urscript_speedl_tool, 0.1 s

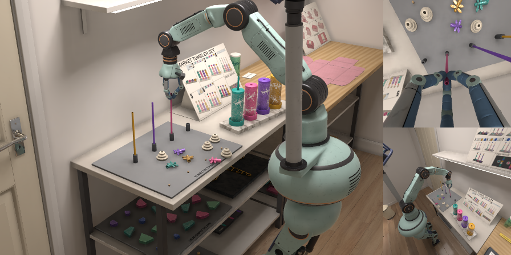R -93 834 2007, 0 100 -1, -100 0 -9, 2, tips 0 -10 146, 7 4 146, -8 5 146. Base. Camera 1057, 0 44 90, 100 0 0

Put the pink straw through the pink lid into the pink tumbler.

speedl(in_tool([0.000, 0.010, -0.129, 0.00, 0.00, 0.00]), a=5)
rq_move(255)
set_thumb([0.000, 0.000, 0.000])
set_index([0.000, 0.000, 0.000])
set_middle([0.000, 0.000, 0.000])
set_base([0.000, 0.000, 0.00])
